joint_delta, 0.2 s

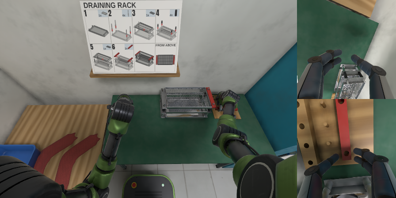R joints 30 32 47 15 -39 140, 642 -548 847, 0 -20 -98, -100 4 -1, 35, tips 0 -27 146, 12 25 146, -12 26 147. L joints -23 -5 131 -27 -78 -153, 487 120 1064, 26 4 -96, 95 16 26, 22, tips 0 20 145, 12 -19 146, -12 -19 146. Torso joints 721. Base. Head 0 55. Camera 106 -2 1716, 57 0 -82, 0 -100 0

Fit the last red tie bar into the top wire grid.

R500508469507521490501t500500500i500500500m500500500 Lt500500500i500500500m500500500 B500500500
